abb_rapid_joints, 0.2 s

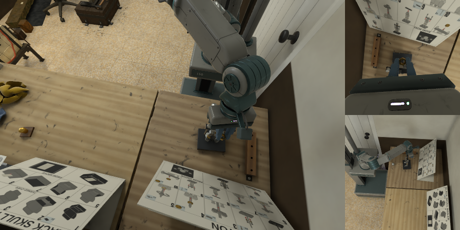R joints 54 46 88 101 127 -68 27, 582 34 1046, 24 8 -97, 29 -96 0, 18. Torso joints 477. Base. Camera 760 -78 1526, -40 -11 -91, -21 98 -2
MoveAbsJ [53.8,45.7,87.8,100.6,127.1,-67.9,27.4], vmax, fine, tool0;
g_MoveTo 18.1;
Set_torso [476.6];
Set_base [0.0,0.0,0.0];

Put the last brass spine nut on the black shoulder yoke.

MoveAbsJ [58.5,40.3,90.3,106.2,129.9,-66.1,36.6], vmax, fine, tool0;
g_MoveTo 0.1;
Set_base [-0.1,-0.1,0.0];
